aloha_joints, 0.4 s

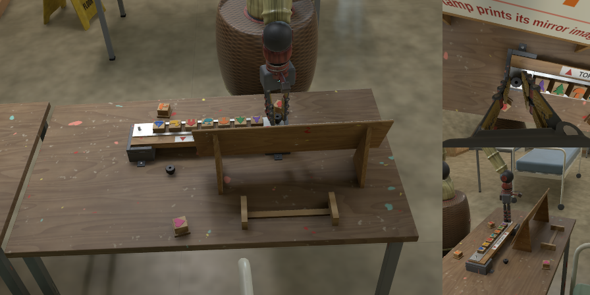R joints 21 2 51 92 0 35 165, 484 -173 99, 0 0 -100, -11 -99 0, 26. Torso joints 255. Base. Camera 1591 -682 1160, -69 20 -70, 35 94 -7
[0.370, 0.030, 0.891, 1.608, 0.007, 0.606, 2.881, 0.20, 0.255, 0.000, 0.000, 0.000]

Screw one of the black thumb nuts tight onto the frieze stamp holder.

[0.370, 0.013, 0.926, 1.586, 0.004, 0.614, 2.884, 0.29, 0.255, 0.000, 0.000, 0.000]
